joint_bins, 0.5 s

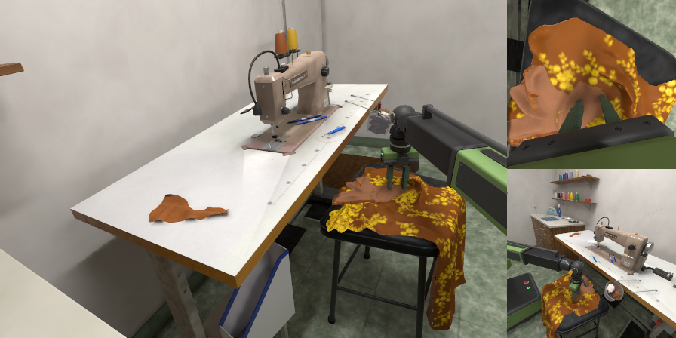R joints 57 208 0 -90 8, 447 -609 551, 0 0 -100, -91 -42 0, 36. Torso joints 307. Camera 318 400 1175, 52 -71 -47, -84 -53 -14

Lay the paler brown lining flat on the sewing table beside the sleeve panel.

128 128 128 128 128 84 124
